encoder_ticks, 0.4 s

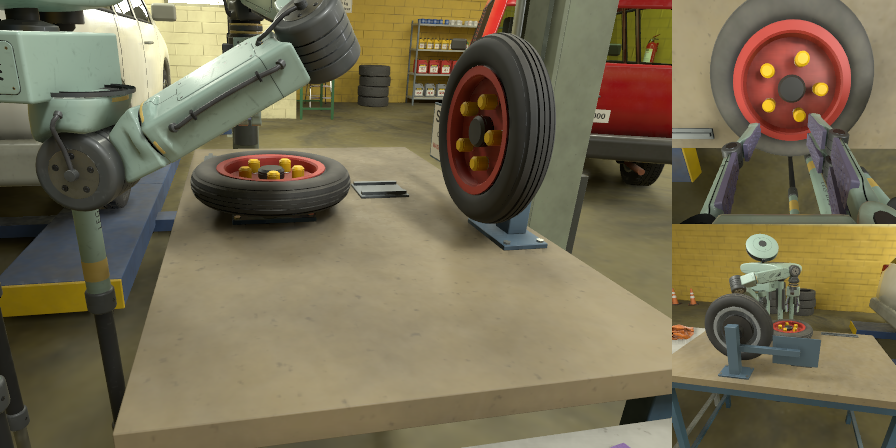R joints -6 117 -63 112 -54 102 108, 345 356 203, 0 0 -100, 33 -94 0, 59. Torso joints 618. Base. Camera 652 -634 357, -11 93 -35, 99 13 3
1984,3382,1328,3318,1430,3205,3282,59,618,0,0,2048

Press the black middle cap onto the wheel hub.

1933,3379,1366,3295,1443,3248,3334,59,618,0,0,2048
